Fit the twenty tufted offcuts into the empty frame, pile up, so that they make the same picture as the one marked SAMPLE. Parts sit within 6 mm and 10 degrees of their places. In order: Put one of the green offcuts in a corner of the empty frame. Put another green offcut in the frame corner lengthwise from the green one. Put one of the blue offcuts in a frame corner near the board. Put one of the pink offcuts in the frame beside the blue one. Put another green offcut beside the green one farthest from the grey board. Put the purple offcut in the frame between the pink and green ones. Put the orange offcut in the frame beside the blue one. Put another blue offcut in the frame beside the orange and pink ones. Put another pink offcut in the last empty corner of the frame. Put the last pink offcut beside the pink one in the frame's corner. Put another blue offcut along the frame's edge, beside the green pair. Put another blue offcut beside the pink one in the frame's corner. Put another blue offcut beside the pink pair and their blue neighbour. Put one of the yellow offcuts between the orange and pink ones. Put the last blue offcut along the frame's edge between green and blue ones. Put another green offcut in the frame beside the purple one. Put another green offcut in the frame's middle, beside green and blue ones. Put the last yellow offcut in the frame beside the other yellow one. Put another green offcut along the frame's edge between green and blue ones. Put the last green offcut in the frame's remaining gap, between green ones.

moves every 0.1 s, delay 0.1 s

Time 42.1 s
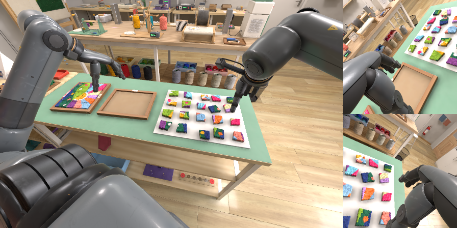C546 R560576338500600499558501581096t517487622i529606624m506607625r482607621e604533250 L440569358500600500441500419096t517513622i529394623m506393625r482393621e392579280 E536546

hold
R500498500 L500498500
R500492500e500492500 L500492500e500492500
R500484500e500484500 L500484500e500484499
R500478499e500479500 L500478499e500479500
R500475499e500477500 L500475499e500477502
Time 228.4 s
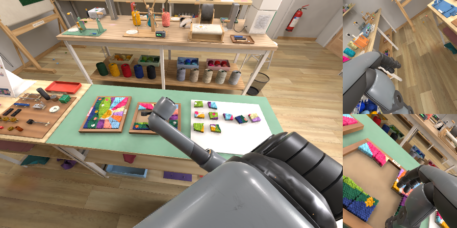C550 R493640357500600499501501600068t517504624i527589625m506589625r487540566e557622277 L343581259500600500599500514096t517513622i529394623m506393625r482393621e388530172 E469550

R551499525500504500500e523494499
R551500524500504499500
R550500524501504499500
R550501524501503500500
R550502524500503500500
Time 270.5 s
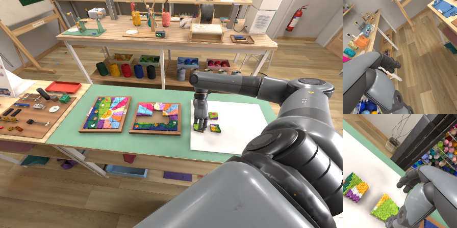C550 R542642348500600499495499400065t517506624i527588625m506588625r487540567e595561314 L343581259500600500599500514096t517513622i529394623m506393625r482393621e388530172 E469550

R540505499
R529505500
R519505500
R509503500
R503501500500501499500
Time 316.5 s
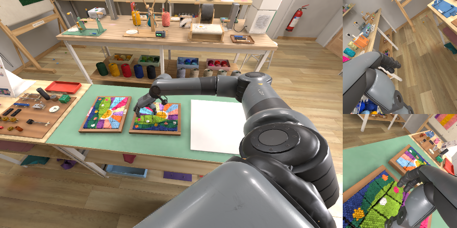C550 R466640363500600500401500487077t517499624i528592625m506594625r487540563e566567331 L343581259500600500599500514096t517513622i529394623m506393625r482393621e388530172 E469550

R490487487500506500500m500508500
R487482482500509500500i500503499m500503500
R484477477500511500500
R481474473500513501500
R479472472500514501500
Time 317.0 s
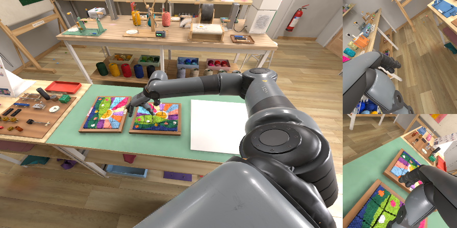C550 R460631354501600500400501501096t517488622i529604624m506607625r487540566e568564331 L343581259500600500599500514096t517513622i529394623m506393625r482393621e388530172 E469550

R479472472499514500500
R479472472499514500500
R479473472500514500500
R479473472500514500500
R480473472500514500500e476500506
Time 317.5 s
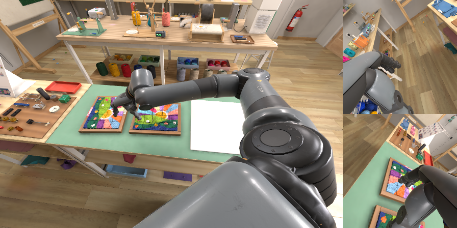C550 R448615339500600500404500528096t517487622i529603624m506607625r487540566e562565333 L343581259500600500599500514096t517513622i529394623m506393625r482393621e388530172 E469550

R482476475500512500500e475497506
R485480480499510500500
R489486485499507500500
R493490490500504500500
R497495495500502500500
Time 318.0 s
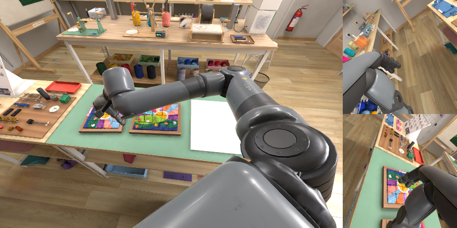C550 R439603327500600500412500548096t517487622i529603624m506607625r487540566e550565335 L343581259500600500599500514096t517513622i529394623m506393625r482393621e388530172 E469550

hold
hold
hold
hold
hold
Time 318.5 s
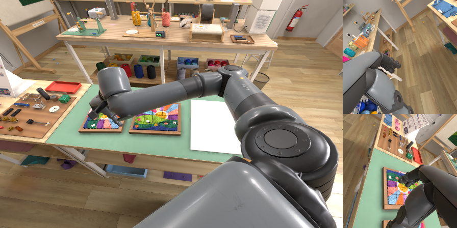C550 R438602326500600500413500549096t517487622i529603624m506607625r487540566e548565335 L343581259500600500599500514096t517513622i529394623m506393625r482393621e388530172 E469550

hold
hold
hold
hold
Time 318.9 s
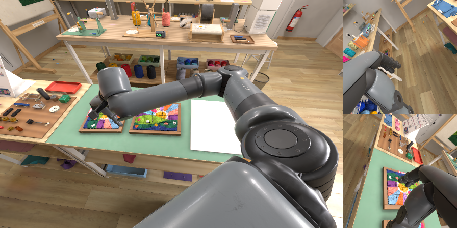C550 R438602326500600500413500549096t517487622i529604624m506607625r487540566e548565335 L343581259500600500599500514096t517513622i529394623m506393625r482393621e388530172 E469550

hold
hold
hold
hold
hold
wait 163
done
